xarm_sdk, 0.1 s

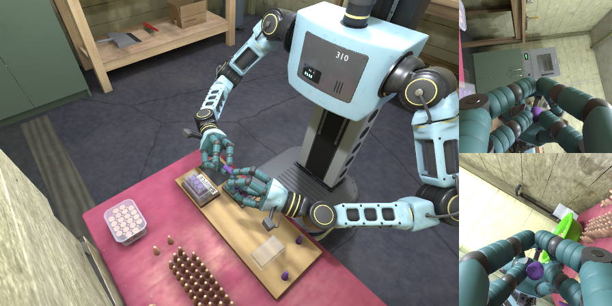R 504 -2 196, 43 89 17, 51 -7 -86, 0, tips 19 -7 130, 19 6 130, -19 14 132, -19 -15 132. L 506 55 186, 49 -85 16, -18 8 98, 0, tips 19 7 130, 19 -7 130, -19 -10 131, -19 10 131. Base. Camera 760 349 710, -43 -52 -73, -78 63 0
right.set_servo_cartesian([503.8, -2.3, 195.6, -78.7, -28.7, -31.1])
right.set_gripper_position(0)
right.move_thumb(18.6, -7.0, 130.3)
right.move_index(18.6, 6.3, 130.1)
right.move_middle(-18.6, 13.7, 131.8)
right.move_ring(-18.6, -14.8, 131.7)
left.set_servo_cartesian([505.8, 55.0, 186.3, 80.7, -6.2, 31.1])
left.set_gripper_position(0)
left.move_thumb(18.6, 7.4, 130.0)
left.move_index(18.6, -6.6, 130.1)
left.move_middle(-18.6, -9.7, 131.0)
left.move_ring(-18.6, 10.5, 130.8)
base.move(0.0, 0.0, 0.0)

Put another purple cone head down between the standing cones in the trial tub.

right.move_thumb(18.6, -5.5, 129.6)
right.move_index(18.6, 3.4, 128.7)
right.move_middle(-18.6, 6.4, 129.5)
right.move_ring(-18.6, -7.7, 129.4)
left.set_gripper_position(108)
left.move_thumb(18.6, 16.1, 131.1)
left.move_index(18.6, -16.3, 131.1)
left.move_middle(-18.6, -16.3, 131.0)
left.move_ring(-18.6, 16.0, 130.8)
base.move(0.0, -0.1, 0.0)
